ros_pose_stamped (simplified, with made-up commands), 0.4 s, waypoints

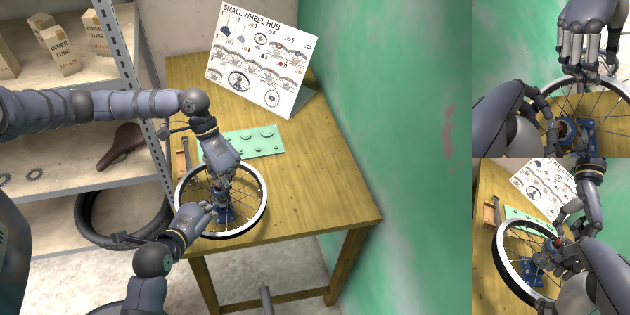R 404 165 115, 18 29 -94, 50 80 34, 40, tips 15 20 124, 21 75 125, 4 74 126, -12 75 122, -27 77 109. L 477 262 128, -5 -4 -100, -47 88 -1, 4, tips 17 -33 106, 19 -60 108, 7 -44 63, -10 -42 57, -22 -41 51. Base. Camera 475 -289 897, 6 63 -77, 98 -17 -6
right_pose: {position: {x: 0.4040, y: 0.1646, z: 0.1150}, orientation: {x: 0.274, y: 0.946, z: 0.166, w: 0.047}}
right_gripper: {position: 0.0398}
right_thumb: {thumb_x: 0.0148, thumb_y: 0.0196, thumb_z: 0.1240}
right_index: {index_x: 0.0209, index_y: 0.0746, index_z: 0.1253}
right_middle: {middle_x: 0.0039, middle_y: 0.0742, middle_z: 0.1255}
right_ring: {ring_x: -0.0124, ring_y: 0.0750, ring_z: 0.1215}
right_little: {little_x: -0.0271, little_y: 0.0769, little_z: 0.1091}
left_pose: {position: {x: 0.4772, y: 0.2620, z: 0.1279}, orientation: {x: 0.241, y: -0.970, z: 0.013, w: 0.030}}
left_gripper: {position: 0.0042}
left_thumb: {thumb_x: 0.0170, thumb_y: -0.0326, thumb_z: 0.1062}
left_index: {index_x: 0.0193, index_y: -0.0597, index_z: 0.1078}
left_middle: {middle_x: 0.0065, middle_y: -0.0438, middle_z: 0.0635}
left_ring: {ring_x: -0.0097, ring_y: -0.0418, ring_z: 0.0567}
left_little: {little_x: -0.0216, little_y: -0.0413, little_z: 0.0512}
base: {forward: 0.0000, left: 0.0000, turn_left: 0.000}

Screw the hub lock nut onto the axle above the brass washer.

right_pose: {position: {x: 0.4040, y: 0.1647, z: 0.1152}, orientation: {x: 0.273, y: 0.946, z: 0.166, w: 0.047}}
right_gripper: {position: 0.0403}
right_thumb: {thumb_x: 0.0149, thumb_y: 0.0187, thumb_z: 0.1243}
right_index: {index_x: 0.0209, index_y: 0.0748, index_z: 0.1252}
right_middle: {middle_x: 0.0040, middle_y: 0.0740, middle_z: 0.1252}
right_ring: {ring_x: -0.0123, ring_y: 0.0744, ring_z: 0.1215}
right_little: {little_x: -0.0271, little_y: 0.0771, little_z: 0.1090}
left_pose: {position: {x: 0.4762, y: 0.2610, z: 0.1276}, orientation: {x: -0.133, y: -0.990, z: 0.005, w: 0.036}}
left_gripper: {position: 0.0000}
left_thumb: {thumb_x: 0.0188, thumb_y: -0.0448, thumb_z: 0.0991}
left_index: {index_x: 0.0212, index_y: -0.0456, index_z: 0.0994}
left_middle: {middle_x: 0.0065, middle_y: -0.0437, middle_z: 0.0635}
left_ring: {ring_x: -0.0098, ring_y: -0.0418, ring_z: 0.0567}
left_little: {little_x: -0.0213, little_y: -0.0412, little_z: 0.0512}
base: {forward: -0.0001, left: 0.0000, turn_left: 0.000}
